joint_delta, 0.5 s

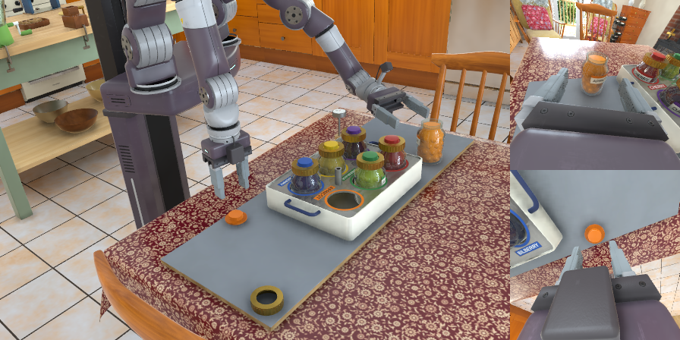R joints 33 23 35 105 1 19 -1, 338 -369 104, -1 1 -100, -55 -84 0, 52. L joints 3 56 63 29 -53 -58 -155, 658 73 105, 76 -63 -17, -64 -77 -1, 94. Torso joints 709. Base. Camera 796 -1200 660, -38 79 -48, 92 38 -10

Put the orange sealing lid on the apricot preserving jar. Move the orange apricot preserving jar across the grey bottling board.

R500526514487487471516500 L500499501500500500499500 B500500500
